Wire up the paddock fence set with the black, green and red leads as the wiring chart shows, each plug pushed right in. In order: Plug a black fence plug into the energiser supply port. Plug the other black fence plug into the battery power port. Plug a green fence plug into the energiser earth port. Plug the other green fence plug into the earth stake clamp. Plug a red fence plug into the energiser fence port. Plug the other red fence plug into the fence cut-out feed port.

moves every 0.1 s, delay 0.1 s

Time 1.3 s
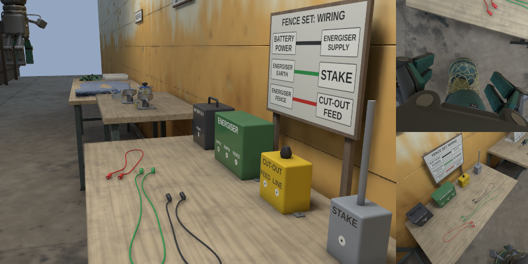C514 R364518532500600500525500403112e349426417

hold
B504500501
B513500504
B524500508
B536500511
B547501514
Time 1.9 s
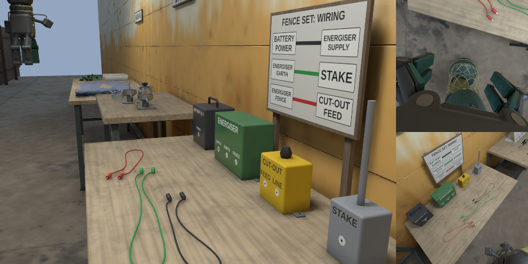C514 R369518536500600500527500404112e355426420

B555501517
B560501517
B563501519
B564501519
B562501518
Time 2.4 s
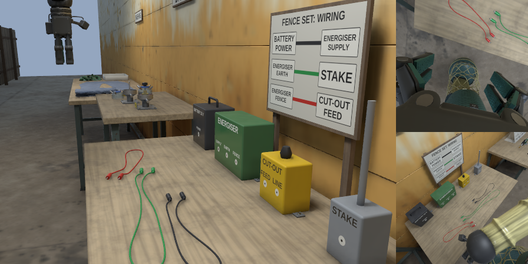C514 R394518552500600500533500406112e386426435

B557501517
B549501515
B539501511
B528500507
B516500504
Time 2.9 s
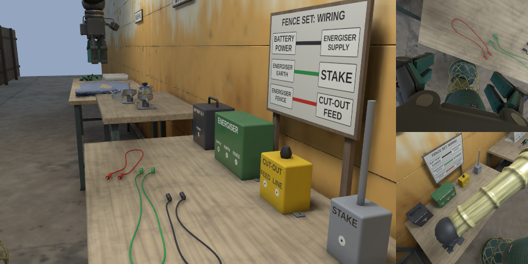C514 R414518568500600500538500408112e414426451

hold
hold
hold
hold
hold
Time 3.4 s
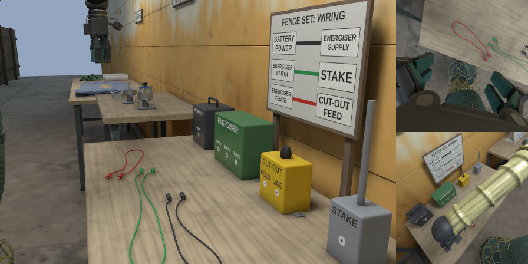C514 R416518569500600500539500408112e418426453

hold
hold
hold
hold
R504504495500498500460
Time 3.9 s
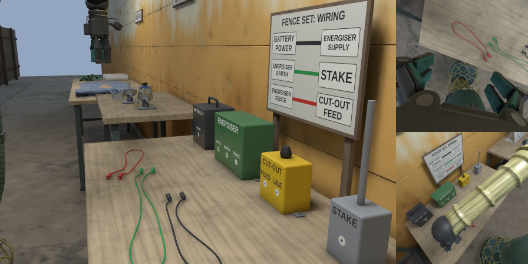C514 R416518569500600500539500408112e418426453

R509509489500495500460
R518517479500491500460
R525523471500487500460e526514475
R528527467500485500460e530518471
R530528466500484500469e529519470
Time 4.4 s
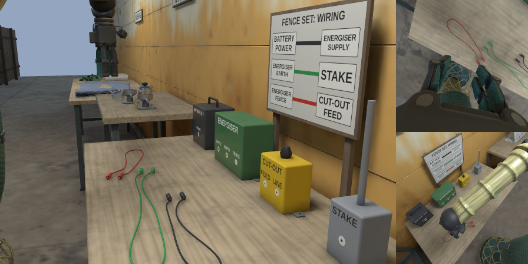C514 R424526559500600500553500415054e425430446

R529529465499484500500e528520469
R529529465499484500500e526521469
R530529465500484500500e525522468
R530528465500485499500e523523467
R529528465500485499500e521524468
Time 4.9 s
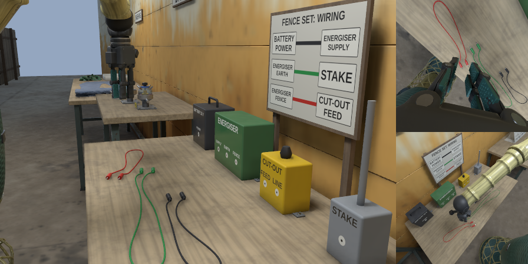C514 R441542540499600500576501435027e441441428

R529529465499484500500e520526468
R529528466499484500500e518526468
R529529466499484500500e516527468
R529529465500484499500e514527467
R529528465500484499500e512527467
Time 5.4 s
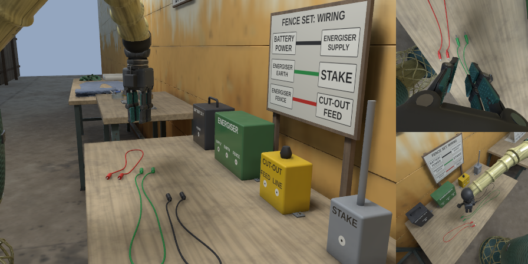C514 R457558521499600500592501461027e452456410

R529528465500485500500e510527468
R529529466499485500500e508528469
R529529466499484499500e507528470
R530528465500484499500e504527470
R529528465500484500500e503526470
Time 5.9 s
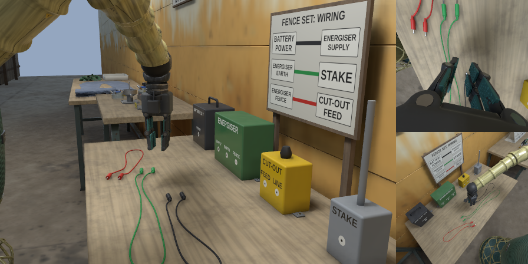C514 R474574502500600500599500490027e457472392

R529528465500484500500e502527472
R530529466499484499500e501526474
R529528467499485499500e500525476
R523525472500487500500
R518520478500490499500
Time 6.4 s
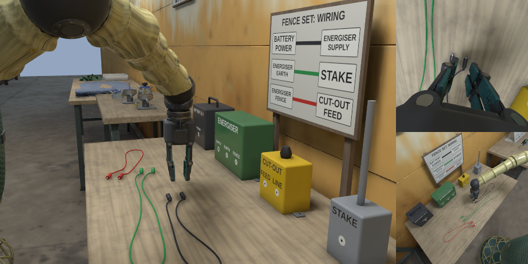C514 R490589483499600500598501519027e458486377

R510513487499494499500
R504505496
R501501500
hold
hold
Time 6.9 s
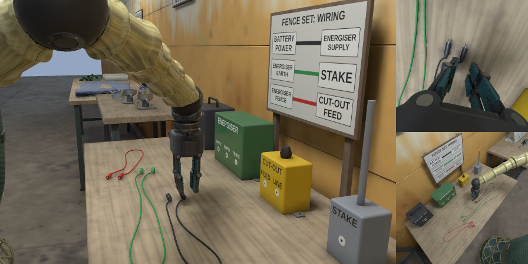C514 R494594478500600500596500527027e458491373

R499502501500500500492
R498505501
R497510501
R497514500501500500500
R497515500e503509499
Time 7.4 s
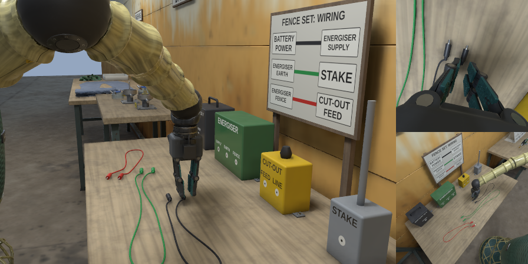C514 R493598478500600500596500526019e459491374

R498514500e503508499
R499509500e502503501
R500504500e501502501
R500503500500499500481
hold
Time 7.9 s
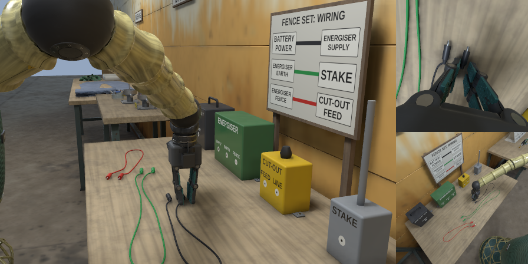C514 R492602478500600500596500527019e460494374

hold
hold
hold
hold
R500492501500501499500
R500481502
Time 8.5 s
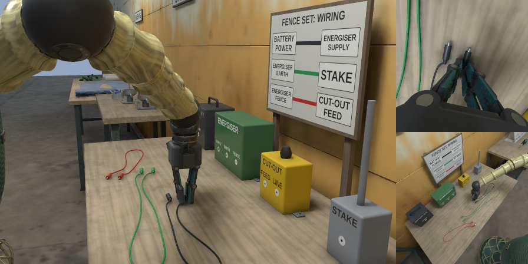C514 R492602478499600500596500527012e460494374

R500470508500506499500e496487502
R500465518500513500500e499483511
R502471534500520500500e506479529
R502480548500526500500e512478545
R502490555500529500500e515480555
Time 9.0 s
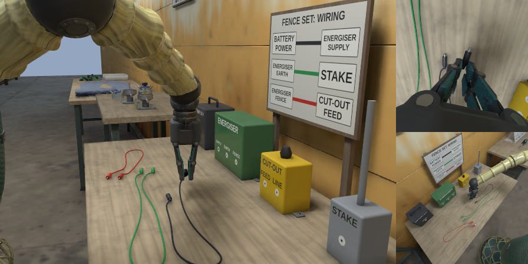C514 R493587489501600501600499504012e459486379

R502496557500529500500e515484558
R503499557501529500500e513487559
R503500557501530499500e510489558
R502500557501530499500e507490558
R502499557501530499500e504491559
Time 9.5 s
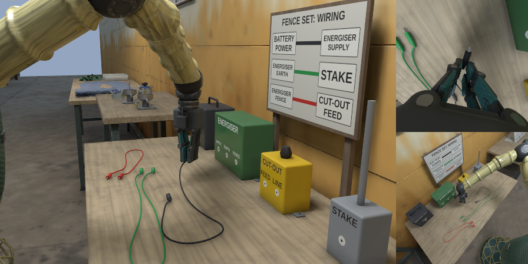C514 R494586520500600500586500450012e466477411

R503499557501530499500e502494559
R505502555501529499500e500497557
R509506551501527499500e500502554
R512509545501524499500e500507548
R514511536501519499500e501510539
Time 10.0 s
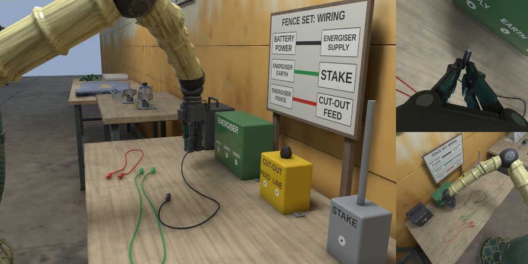C514 R497587549501600499549499413012e467475443

R514512527501514499500e502511530
R512509516501509499500
R508507508
R505503502500502499500
R502502500500501500500
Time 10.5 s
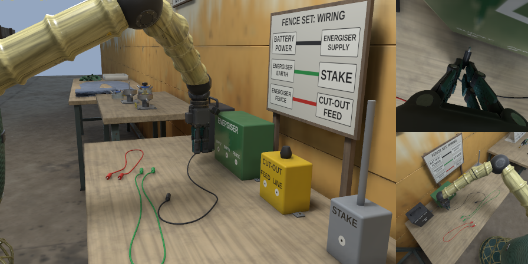C514 R502592560501600500531499405012e468480458

hold
hold
hold
R500499500
R502499502500500499500
R504499504
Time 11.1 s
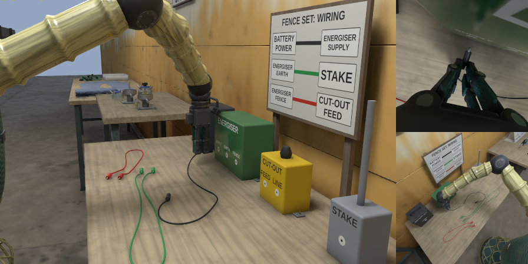C514 R503593560501600500531499405012e468480458

R504499504500500499500
R504499504
R505499502
R505500502
R505500502
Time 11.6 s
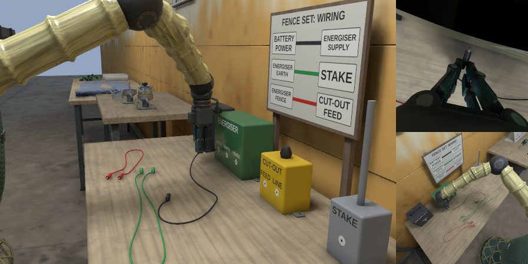C514 R505592562503600500531499405012e468481460

R505500502
R505499501
R504499501
R504499501501500499500
hold
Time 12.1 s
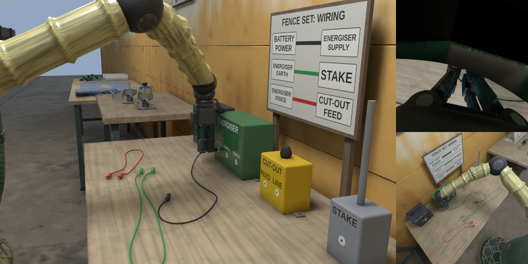C514 R507592562502600500531499405012e468482461

R502499500
hold
R502499500501500498500
R503498500501500496500
R504497501501500496500e498496499
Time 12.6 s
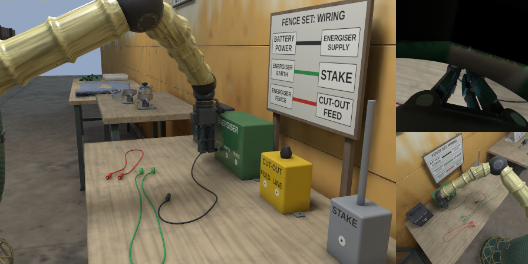C514 R507593562503600501531500405012e468482460

R505497502501501496500e499498499
R506498502e499498499
R507497501501500497500
R508497501
R507497501
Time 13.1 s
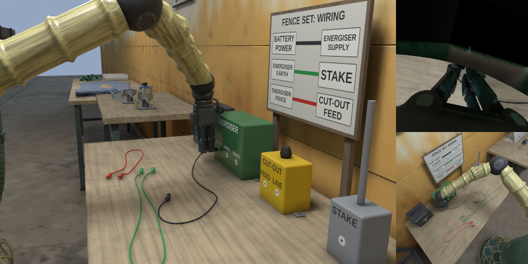C514 R508592563506600501531499405012e468481460

R506498501
hold
R504498501
R500499500
R499499500
R499499500
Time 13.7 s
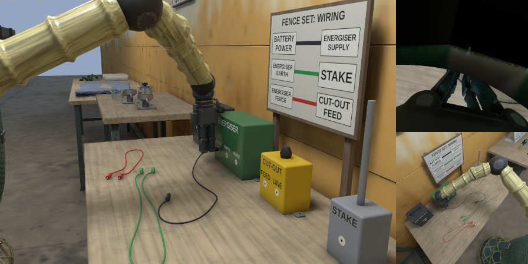C514 R508592563507600501530499405012e468481460

hold
hold
R499499500500500500515
hold
hold
hold
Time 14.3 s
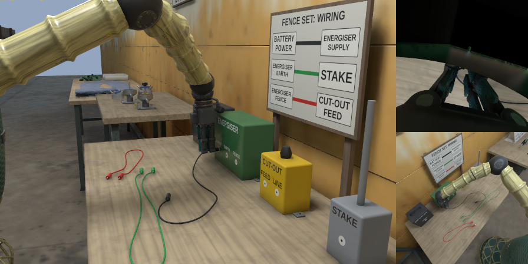C514 R508592563507600502530499405027e467480460

R499498499
R496493498501500500500
R492486494501499500500
R486480485500497500500
R483479475500494500500e495482469
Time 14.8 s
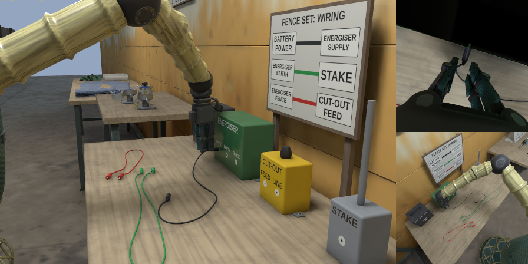C514 R507589561508600503531500405027e467478458

R484485465500489501500e499489459
R487494459499484502500e501495455
R489499457499482502500e502498454
R488500457499482502500e501500454
R488500457499482501500e499502455
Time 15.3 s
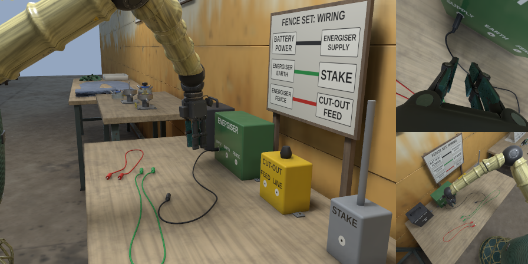C514 R499583543506600504551500414027e466471437

R489501457499481501500e498504455
R489501457498481502500e497504456
R489500457498482502500e496505456
R488500458498482501500e494506456
R488500458499481501500e493508456
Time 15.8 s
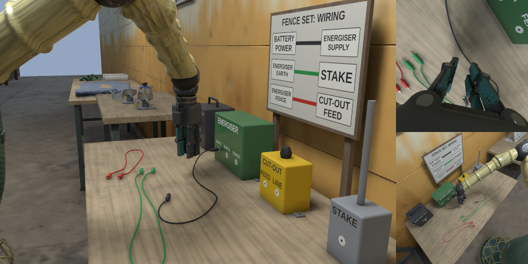C514 R493583519503600504578500437027e464473412

R489500458498481501500e491508456
R489500457498482501500e490509458
R488502457498482501500e488510457
R489505458498482501500e488512458
R489511458498482501500
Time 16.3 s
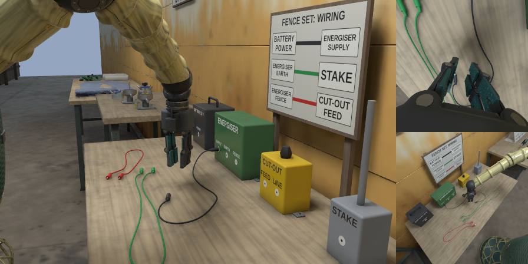C514 R486583496501600503595500468027e459478387

R490518460498482501500
R491522466499485501500
R493520475499489500500
R496512487499494500500e498510489
R498505496499498500500
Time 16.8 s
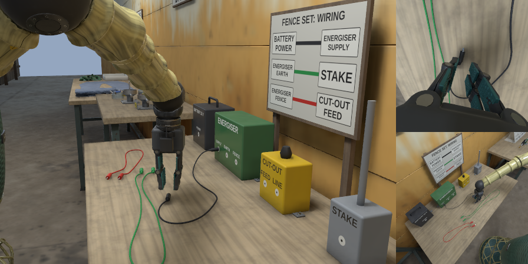C514 R482592476500600501600500496027e453486369

hold
hold
R499502501500500500492
R499506501
R498512501499500500500
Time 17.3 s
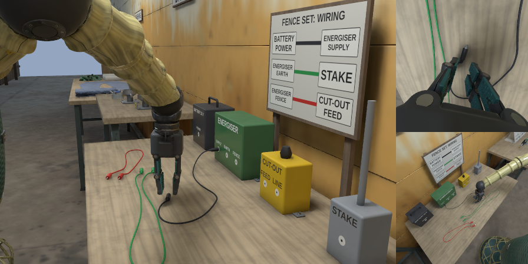C514 R481594475500600501600500498022e454487369

R497516502
R497516502
R499514501e505507502
R500510500
R500505500
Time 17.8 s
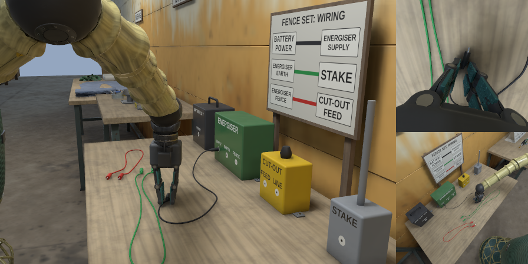C514 R480602476500600500600500498019e456489372

R500504500500500500481
hold
hold
hold
hold
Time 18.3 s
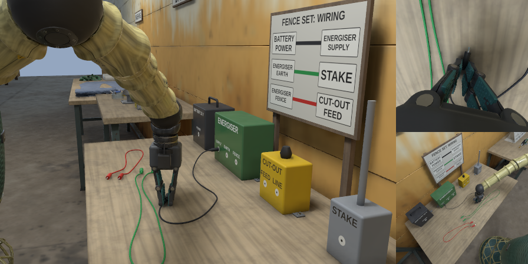C514 R480602476499600499600501498012e457490372

hold
R501493500
R501482501500500498500
R500470508500503498500e493486498
R499463518500506500500e497483508
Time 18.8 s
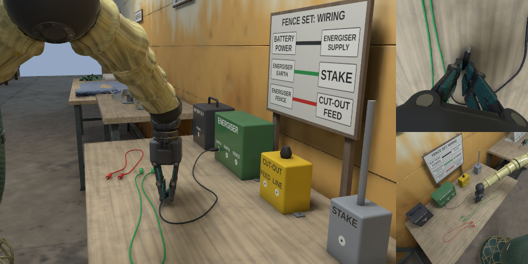C514 R480597476501600500600499498012e455488371

R499469533500509500500e505479527
R499480547500512500500e512478543
R499491554500513500500e516482553
R499496556501514500500e516485556
R499499556501514500500e515488556
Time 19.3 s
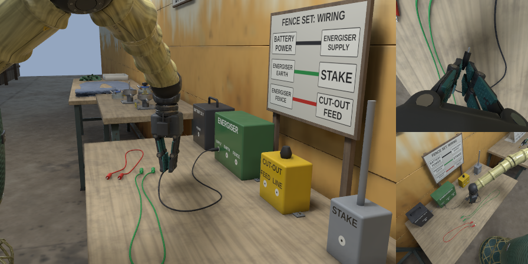C514 R480586498501600499597499478011e459478388

R499500556501514500500e513491556
R499500557501514499500e510494556
R499500556501514499500e507495555
R499500556501514499500e505496555
R500500556501514499500e503497554
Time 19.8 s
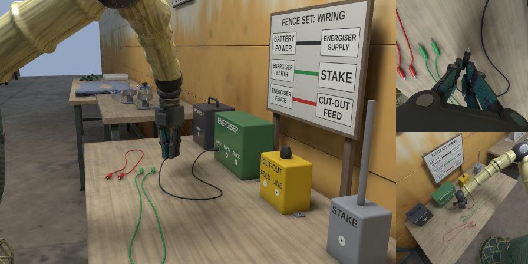C514 R479586528501600499588499453011e465473420

R499500557501514500500e501499555
R499499557501514500500e499501553
R500500556501513499500e497503552
R500500556501513499500e496505551
R499499556501514499500e494506551
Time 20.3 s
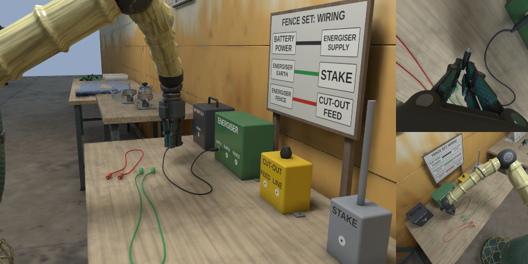C514 R478586559501600499573499432011e465473450

R499500556501514499500e492507551
R499500556501514499500e490509551
R500500556501514499500e488511550
R500501555501514499500e487514549
R502501554501514499500e486516548
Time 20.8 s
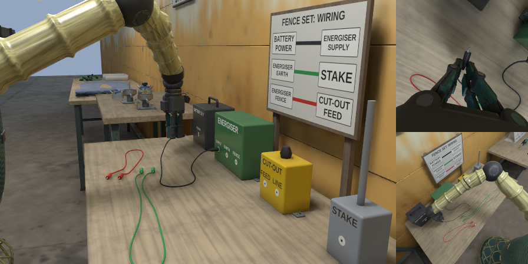C514 R477586590501600499552499415011e460478479

R506505550501512499500e487520545
R510509544501511499500e489524541
R513512535501509499500e492525533
R514512527501507499500e494523525
R511509516501504499500
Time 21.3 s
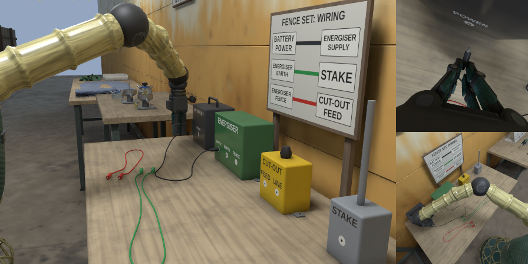C514 R481590614501600499534499406012e454490502

R508506507
R506503502501501499500
hold
hold
hold
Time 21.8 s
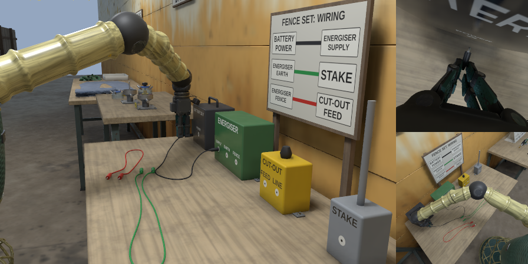C514 R484592617502600500531500405012e453495507

hold
R501500501
R503500502500501499500
R503500503
R504499504500502499500
R505499503
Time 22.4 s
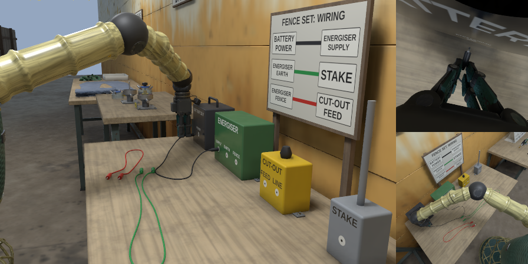C514 R485592618503600500530499405012e453495508

R505500502
R505500502
R505500502
R505499501
R505499500
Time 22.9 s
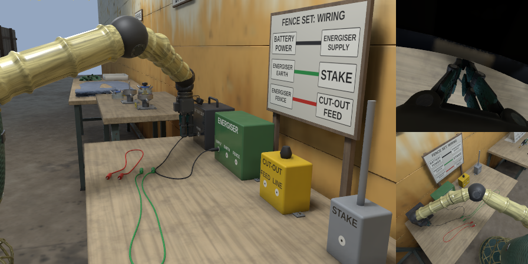C514 R488592619503600500529499404012e452497510

R504499500500500499500
hold
hold
R503498500501500498500
R503498500501500496500
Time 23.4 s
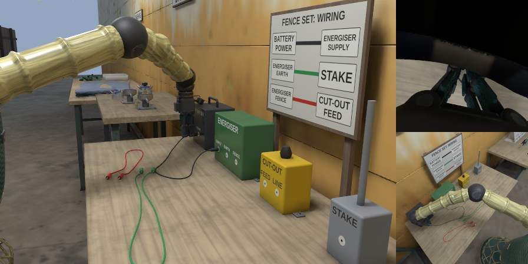C514 R489592619503600500529499404011e452498510

R504498501501501495500
R505497501501501496500
R506497500
R508497500501500498500
R509497500
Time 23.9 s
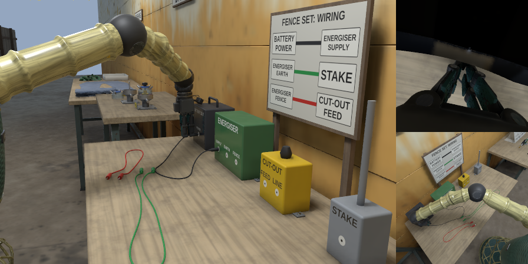C514 R489593620506600501529499404011e451496510

R509497500
R508497500
R506497499
R502498499
R498499499e500495497
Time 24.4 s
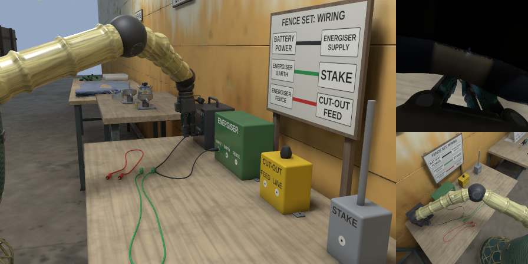C514 R490592620506600501530499404011e452497510

R497499499e501497497
hold
R498498499
hold
R499499500500500500500
hold
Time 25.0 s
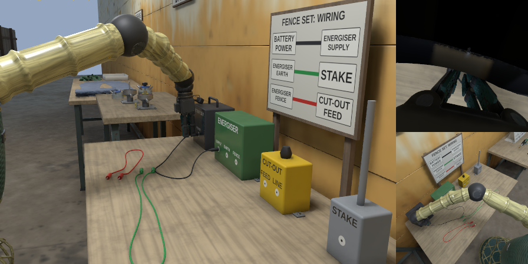C514 R490593620508600502529499404011e452496509

hold
hold
R500499500
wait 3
R499499500500500500515
hold
R500500500
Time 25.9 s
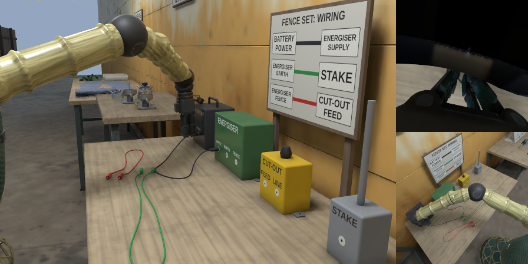C514 R490592620508600502529499404016e452497510

hold
R500500500
R497496499
R493489497
R488482489501498500500
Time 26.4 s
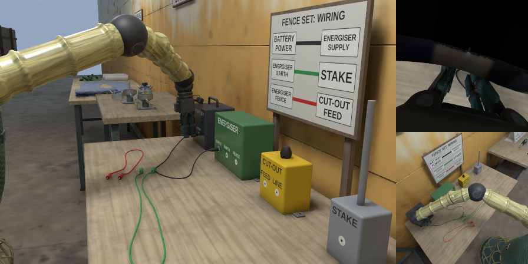C514 R490592620508600502529499404027e452496509

R484478478501495500500
R484480466500489501500e509469464
R485489457499483501500e515476456
R488496452499479502500
R488499451499477502500
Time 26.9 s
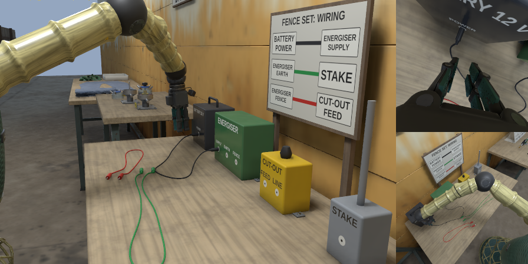C514 R482583606508600504544500410027e455481494

R488499451498476502500e516490453
R488500451498475502500e516495453
R490501451498476502500e514496453
R489501451498476502500e512497454
R488500451498476502500e510498454
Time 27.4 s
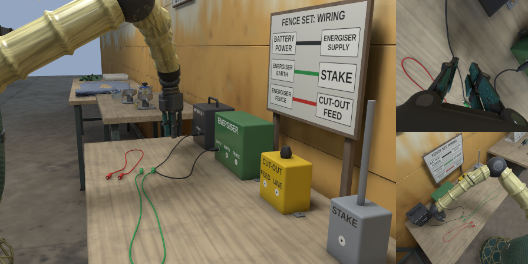C514 R476583580504600505578500438027e463475468

R489500451498476501500e508499454
R489501451497476501500e507501454
R489502451497476501500e506503455
R489508451498476501500e506506456
R489516451498476501500e506509458
